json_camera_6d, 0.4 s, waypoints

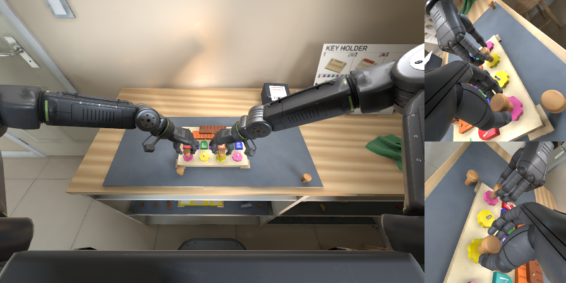R 35 38 591, 1 59 81, -96 -21 17, 30, tips 14 18 105, 20 60 105, 5 61 105, -9 36 47, -18 35 42. L -95 37 592, -2 59 81, -99 8 -8, 27, tips 14 -19 105, 20 -58 105, 4 -58 105, -8 -36 47, -18 -35 43. Base. Head 0 54. Camera 570, 0 -59 -81
{"right": {"position": [0.035, 0.038, 0.591], "rotation": [-0.270, 0.778, -0.568, -0.963, -0.211, 0.168], "gripper": 0.030, "thumb": [0.014, 0.018, 0.105], "index": [0.020, 0.060, 0.105], "middle": [0.005, 0.061, 0.105], "ring": [-0.009, 0.036, 0.047], "little": [-0.018, 0.035, 0.042]}, "left": {"position": [-0.095, 0.037, 0.592], "rotation": [0.108, 0.806, -0.581, -0.994, 0.077, -0.078], "gripper": 0.027, "thumb": [0.014, -0.019, 0.105], "index": [0.020, -0.058, 0.105], "middle": [0.004, -0.058, 0.105], "ring": [-0.008, -0.036, 0.047], "little": [-0.018, -0.035, 0.043]}, "base": [0.000, 0.000, 0.000], "head": [0.001, 0.941]}

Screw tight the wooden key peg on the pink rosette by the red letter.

{"right": {"position": [0.035, 0.037, 0.591], "rotation": [0.104, 0.803, -0.586, -0.995, 0.084, -0.061], "gripper": 0.029, "thumb": [0.013, 0.018, 0.104], "index": [0.020, 0.059, 0.105], "middle": [0.005, 0.060, 0.105], "ring": [-0.009, 0.035, 0.052], "little": [-0.018, 0.033, 0.046]}, "left": {"position": [-0.094, 0.037, 0.592], "rotation": [0.467, 0.720, -0.514, -0.884, 0.369, -0.287], "gripper": 0.026, "thumb": [0.014, -0.019, 0.105], "index": [0.020, -0.057, 0.104], "middle": [0.005, -0.058, 0.105], "ring": [-0.008, -0.036, 0.046], "little": [-0.018, -0.035, 0.043]}, "base": [0.000, 0.000, 0.000], "head": [0.002, 0.941]}
